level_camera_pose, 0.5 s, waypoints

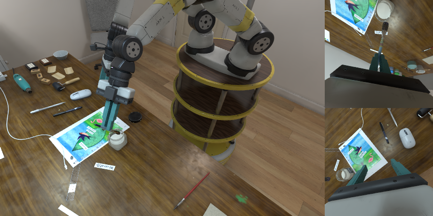R -259 563 715, -34 91 -25, -38 12 92, 84. L -162 488 414, -26 83 -49, 93 8 -35, 8. Camera 1448, 3 69 72, 100 -5 0
R435641429466591475462512592084 L459622353474583451593508465008

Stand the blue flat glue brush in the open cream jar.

L452625360474583451588500453006
